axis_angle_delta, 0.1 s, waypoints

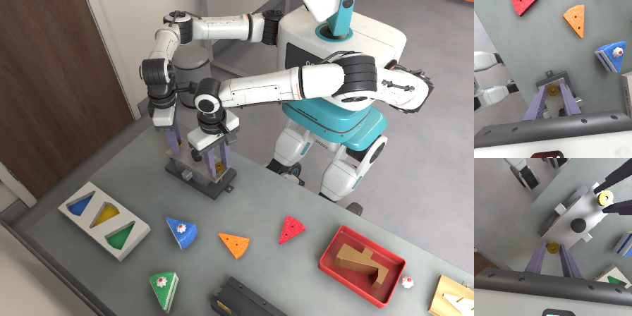R 528 -190 90, 0 0 -100, 69 73 0, 36. L 499 -31 90, 0 0 -100, 100 -6 1, 36. Camera 833 434 832, -41 -47 -78, -72 70 -5

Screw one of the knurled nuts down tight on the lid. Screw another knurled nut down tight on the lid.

right position: 0.1 0.0 -0.1; rotation: 0.00 0.00 1.00 8.0; gripper: 0.0
left position: -0.1 0.0 0.0; rotation: 0.01 0.06 1.00 8.0; gripper: 0.0
